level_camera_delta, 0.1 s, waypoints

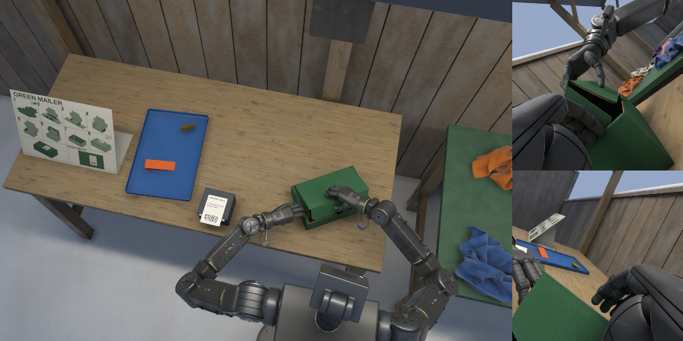R 234 1647 652, -55 83 12, -56 -47 68, 43, tips 11 12 104, 18 68 105, 3 67 105, -11 68 102, -23 69 92. L 110 1721 621, 59 77 26, -73 64 -25, 43, tips 13 -11 104, 17 -67 106, 4 -67 105, -11 -68 103, -23 -70 92. Base. Camera 2594, -2 90 43, 100 2 0

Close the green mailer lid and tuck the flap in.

R500499500499498496501t500500501i500500500m500500500r500500500l500500500 L499506502499500503501t500500500i500500500m499499500r500501500l500501500 B500500500
